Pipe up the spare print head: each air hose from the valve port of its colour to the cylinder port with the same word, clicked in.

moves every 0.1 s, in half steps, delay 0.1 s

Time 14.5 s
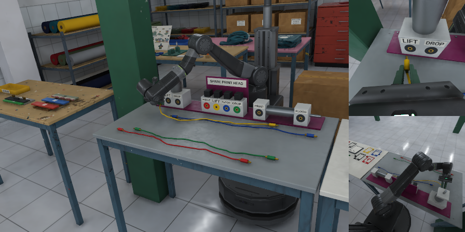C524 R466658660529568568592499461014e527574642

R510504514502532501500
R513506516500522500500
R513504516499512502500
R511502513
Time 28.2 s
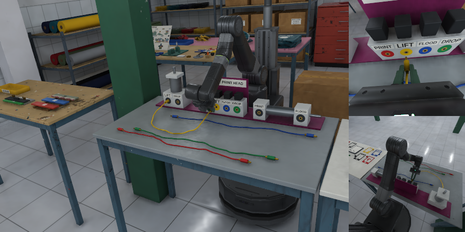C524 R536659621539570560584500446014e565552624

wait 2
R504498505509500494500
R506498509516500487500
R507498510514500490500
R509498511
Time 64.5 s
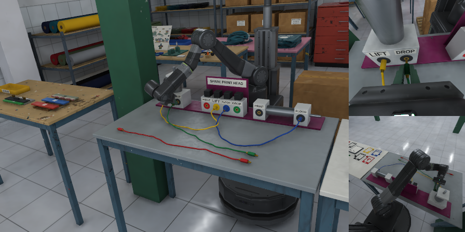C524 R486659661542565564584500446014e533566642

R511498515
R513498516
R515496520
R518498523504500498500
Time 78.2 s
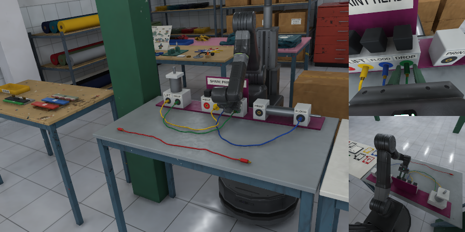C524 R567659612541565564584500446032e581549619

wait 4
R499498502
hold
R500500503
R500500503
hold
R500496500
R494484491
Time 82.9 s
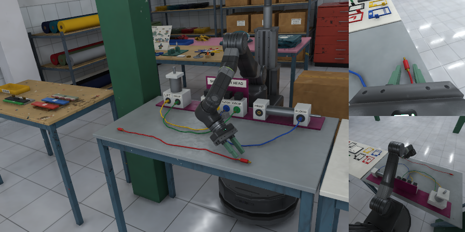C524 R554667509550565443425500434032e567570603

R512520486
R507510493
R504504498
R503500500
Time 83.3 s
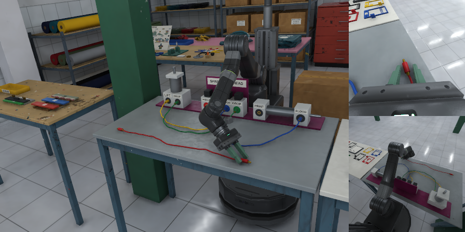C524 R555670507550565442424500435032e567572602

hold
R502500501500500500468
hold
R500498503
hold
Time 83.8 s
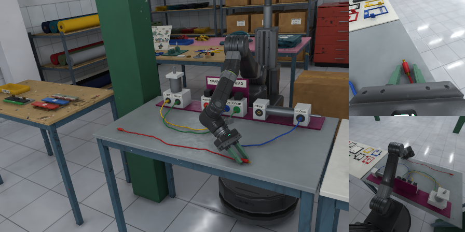C524 R555670507550565442424500435023e568572601

hold
hold
hold
hold
R502482504500498500500
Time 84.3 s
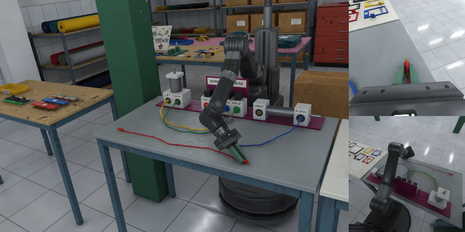C524 R555670507550565442424500435014e568572601

R504464508500494500500
R508458516500482500500
R513462524500468500500
R512468531500462500500
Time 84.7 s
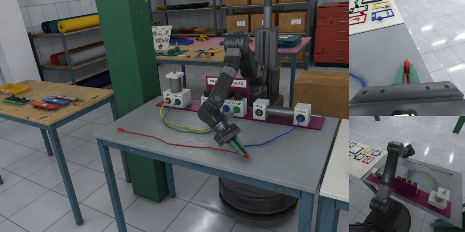C524 R557661511559565452437500423014e568570603

R515470535498462499500
R517472542498462499500
R519476545500462500500
R521480549500462500500
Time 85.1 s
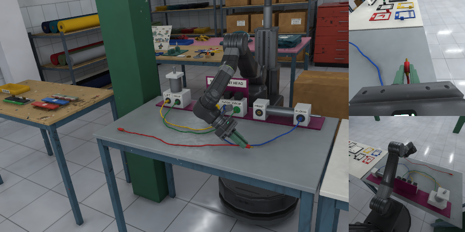C524 R561656520570565470461499408014e567570603

R522484552500462500500
R523486558500462500500
R523488561501462498500
R524490563501462498500
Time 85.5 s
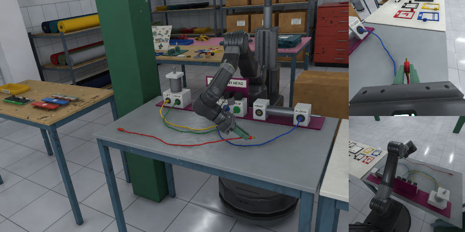C524 R565653532576564491488500401014e568569604

R525492565500462500500
R527494566500462500500
R526498567502462501500
R525500569502462501500
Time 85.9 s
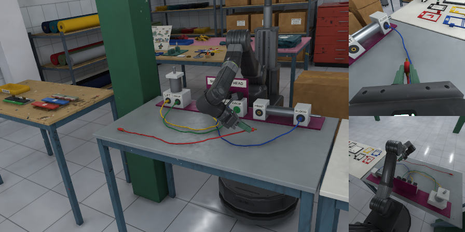C524 R571653546575564513517500401014e572566605

R525500569500462500500
R525502569500462500500
R525504569500462500500
R526506570500462500500
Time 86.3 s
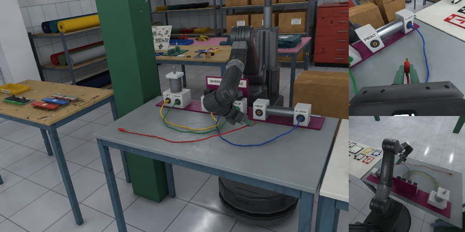C524 R575654559570564531541499409014e577562606

R525508569502462501500
R524508566502460501500
R524508563500462500500
R523510561500462500500
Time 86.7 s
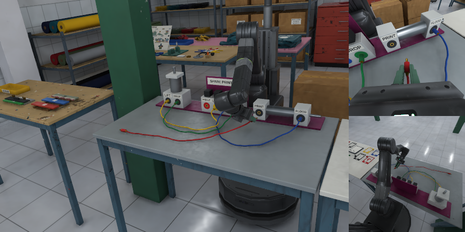C524 R581656576556564552568500427014e583558607

R523510558500462500500
R522510555500466500500
R520512551500470500500
R517510539500482500500
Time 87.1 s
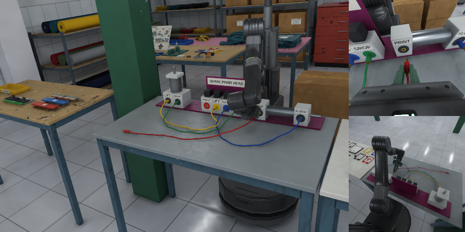C524 R586659587542564564584500445014e591555608

R514506525
R508502513
hold
hold
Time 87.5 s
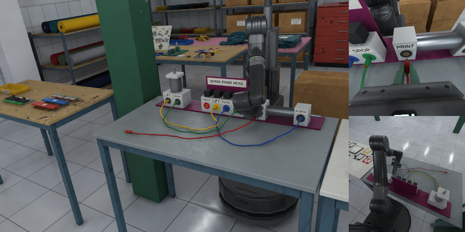C524 R587659589542564564584500446014e592554609

R506498512
R511498520
R512498521
R512498518
R511498515
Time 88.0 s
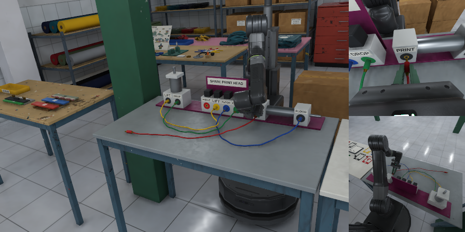C524 R590659593542564564584500446014e593552611

R510498514
R512498518
R512500521504500498500
R514500522
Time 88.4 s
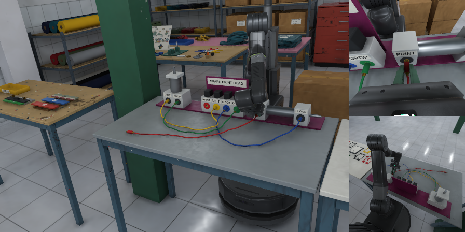C524 R591659594541565564584500446014e594551612

R516500526
R519500528505500496500
R518500527
hold
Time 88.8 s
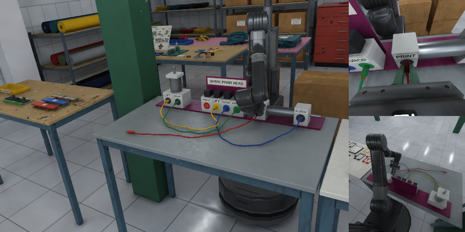C524 R591659595541565564584500446014e595550613

hold
R505500511505500496500
R495500497504500498500
R495500494
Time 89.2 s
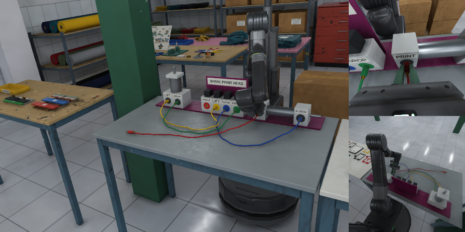C524 R592659595541565564584500446014e595551612

hold
hold
R498500499
R500500503497500500518
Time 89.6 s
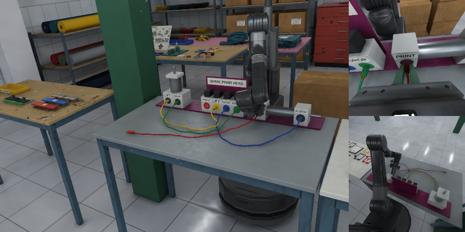C524 R592659595542563565584500446014e594552611

hold
hold
hold
R500498503
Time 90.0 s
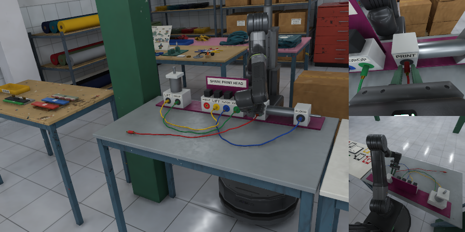C524 R591660595542564565584500446032e594551612

hold
hold
hold
R489484492
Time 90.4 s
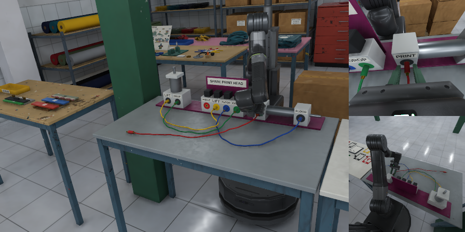C524 R591659595541564565584500446032e594551612

R474468484500496500500
R457462482500482500500
R443464484500470500500
R429466489500464500500
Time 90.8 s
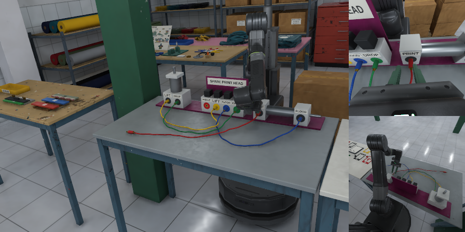C524 R583652591533564569590500457032e593551612

R417470493500462500500
R406474497500460500500
R398478499500460500500
R391482501499462502500
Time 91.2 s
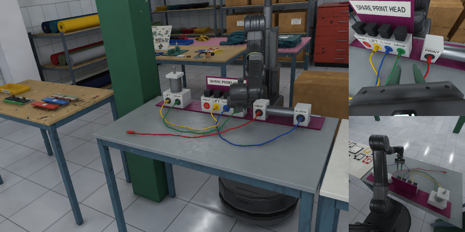C524 R560646589510564576599499488032e590553611

R387486503500462503500
R383490506502464501500
R384494508500464500500
R384496508500464500500
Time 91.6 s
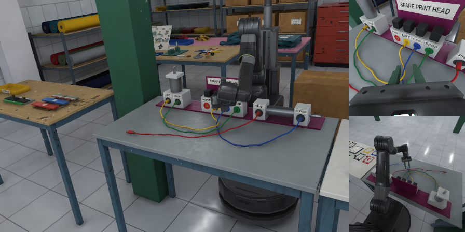C524 R535644590489564576599500514032e583555610

R385496510499466502500
R385500510499468502500
R384504511499466502500
R384506511500466500500
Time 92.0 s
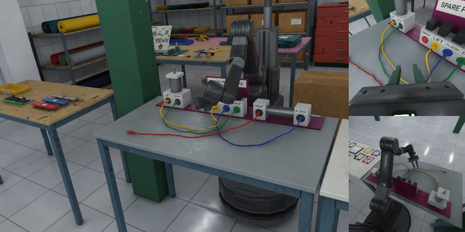C524 R509644592471564571593500538032e574558612

R386508512500466500500
R387510511499468502500
R387512511499466502500
R387514511499466502500
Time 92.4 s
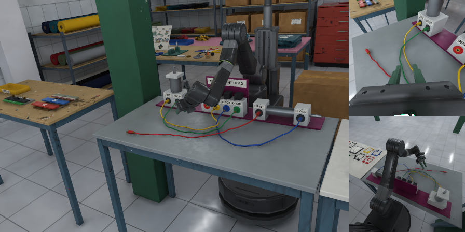C524 R485646593455564562581499559032e565560614

R389516512499466502500
R390518513499464502500
R390522513499462502500
R394524511498460499500
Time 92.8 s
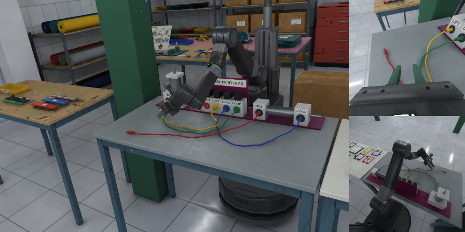C524 R460650596440564548563500578032e555564618

R398528509498460499500
R407530507499460502500
R417532507499460502500
R431534505497460500500
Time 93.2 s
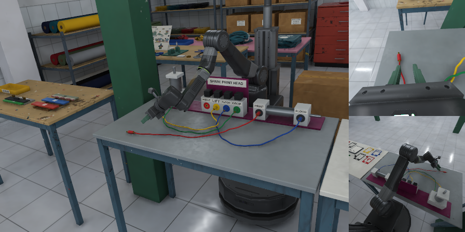C524 R442656597430564532541499591032e544568623

R442534503497462500500
R460530501499468502500
R478526499500474500500
R491514499498484499500
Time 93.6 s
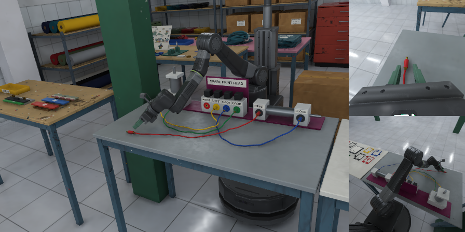C524 R433663597425564515518499598032e538570628

hold
hold
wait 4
R503496500
hold
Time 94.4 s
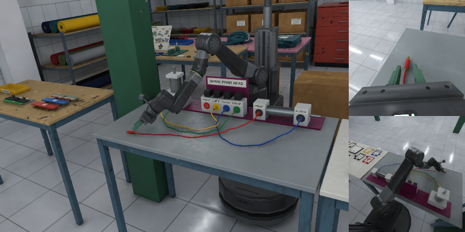C524 R432663597425565512516500599032e538570629

hold
hold
R489512505499498502500
R477528505
R474530506500498500500
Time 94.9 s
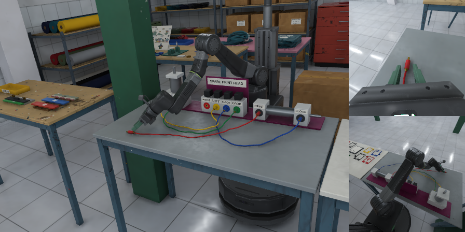C524 R429667598424564511515500599032e535573629

R482520502
R490510503
R496504502
R499500502
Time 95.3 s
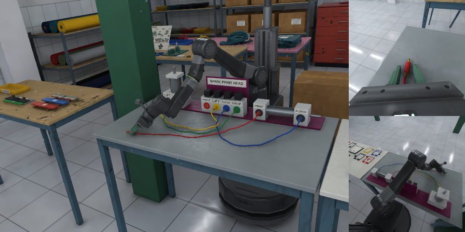C524 R426670598424564511514500599032e533577629

hold
R502498501500500500468
hold
hold
hold
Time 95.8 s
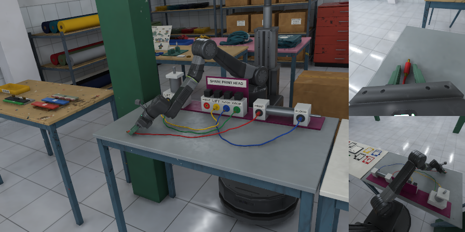C524 R426670598424564511514500599019e532577629

hold
hold
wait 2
R506478502
R510460503500504500500
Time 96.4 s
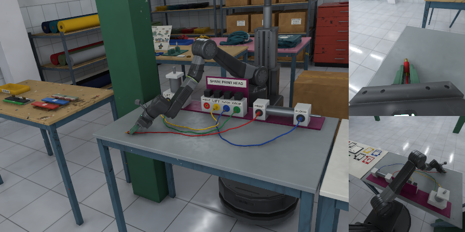C524 R426668598424564511514500599014e533576629

R518454506500518500500
R525460506502532501500
R534464507502538501500
R542468510500540500500
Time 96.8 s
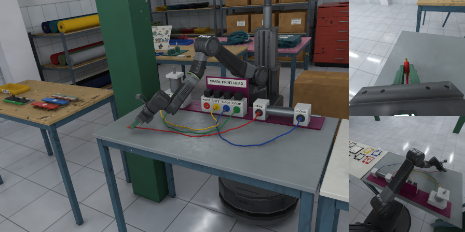C524 R431660599428564526533500594014e538573626

R548470512500540500500
R552474513500538500500
R558478512500538500500
R562480512500538500500
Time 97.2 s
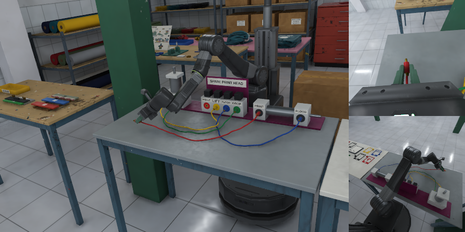C524 R440655602436564543556501583014e543571622

R567484513501540498500
R570486515501540498500
R573488515500538500500
R577490516500538500500
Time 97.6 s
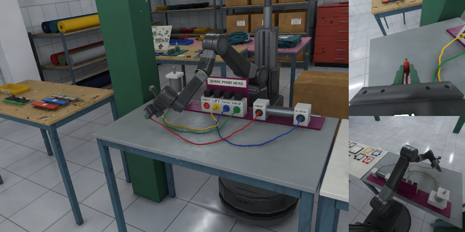C524 R454652605452565559578500563014e547570618

R579494517500540500500
R581498518500540500500
R582498519501538498500
R581500521501538498500
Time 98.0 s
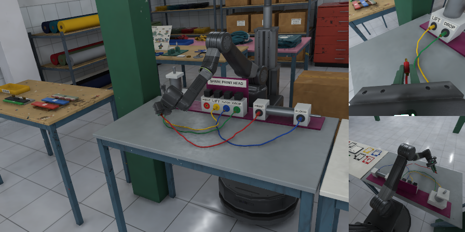C524 R471651608470565570592501538014e551568617

R581502521500540500500
R581504521500540500500
R581506523500538500500
R580508522500538500500
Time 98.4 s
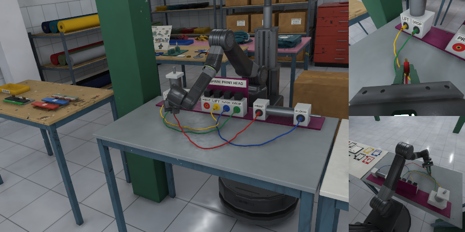C524 R489652613492565576599500511014e554565617

R578508525500540500500
R575510526498540499500
R572510526498540499500
R568512529500540500500
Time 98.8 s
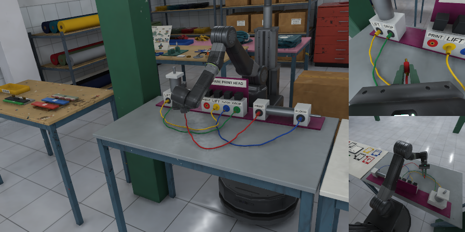C524 R507654619517565574598500478014e556561620

R562512530500538500500
R557512530500538500500
R553512533500534500500
R546512532500528500500
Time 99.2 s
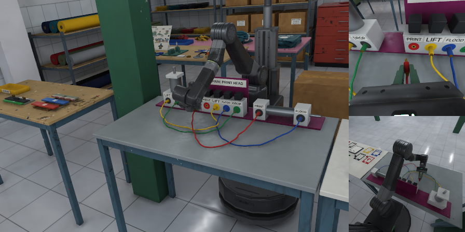C524 R518657624534565568589501454014e556558624

R532510528498516499500
R519506521
R512502511
R505500503
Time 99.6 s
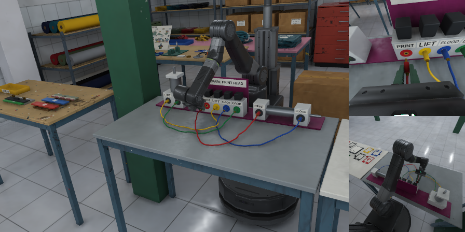C524 R524659630542565564584500446014e556556627

hold
hold
R507498510
R513498519
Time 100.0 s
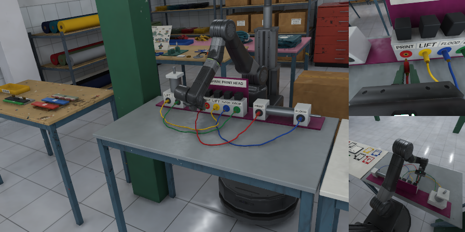C524 R525659630541565564584500446014e556556627

R514498522
R512498518
R510500514
R510498514
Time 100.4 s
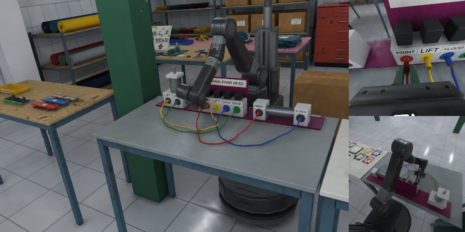C524 R527659634541565563584500446014e557554629

R512498518503500500500
R514498522
R512498521
R516498526504500498500
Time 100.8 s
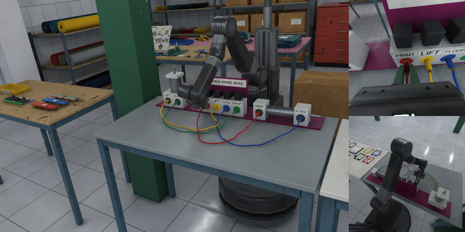C524 R528659636541566563584500446014e558552630

R518498527507500497500
R518498527508500496500
hold
hold
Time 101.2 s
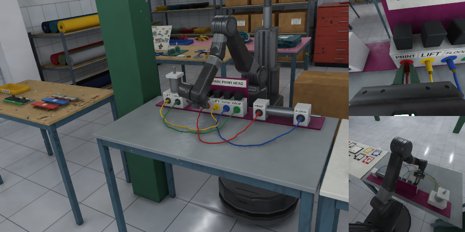C524 R529659636540566563584501446014e559551631

R507500510505500496500
R498500496502500497500
R497500493501500498500
hold
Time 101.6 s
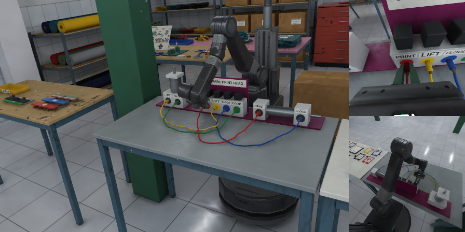C524 R529659636542565563584500445014e558553630

hold
R500500500
R500500503499500502518
hold
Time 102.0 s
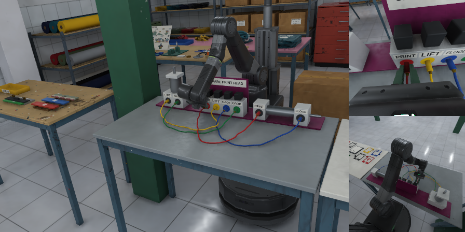C524 R529659636541565564584500446014e558553629

R502500501
hold
hold
hold
